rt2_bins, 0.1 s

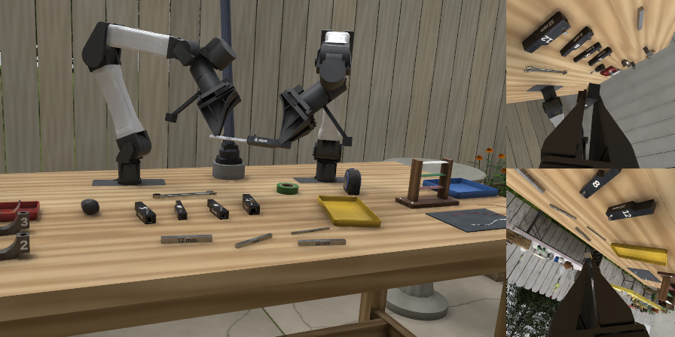R 284 -102 181, 68 31 -67, -72 47 -51, 5. L 391 39 178, -6 -79 -62, 71 -47 53, 12. Camera 1465 -336 360, -94 27 -21, 26 96 5

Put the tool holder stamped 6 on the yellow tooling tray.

0 128 129 128 128 128 128 255 128 128 128 127 128 128 249
